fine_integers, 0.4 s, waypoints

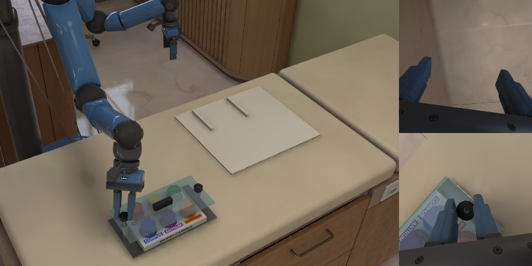R 151 -853 881, -19 -46 -87, -92 39 0, 26. L 529 67 816, 0 0 -100, 0 100 0, 94. Base. Camera 30 -1774 1925, 26 73 -63, 95 -30 4
15068,-85281,88055,14814,-22314,3959,2588,52940,6739,81565,1,-31413,-3,9400,0,0,0

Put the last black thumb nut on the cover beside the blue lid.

15018,-85302,87202,14808,-22317,3968,2103,52926,6733,81573,0,-31414,-2,9400,8,3,0
